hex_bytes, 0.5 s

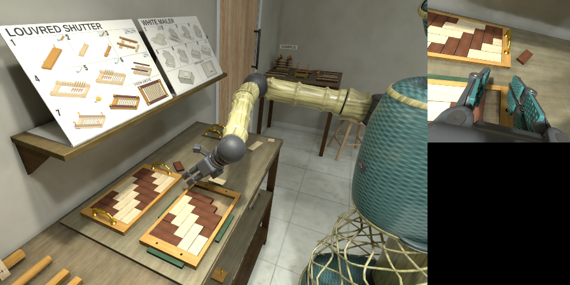R -72 549 767, -56 72 41, 59 0 81, 45. Camera 634, 0 47 88, 100 0 0

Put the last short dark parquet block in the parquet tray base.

BADA84B40568644B21990
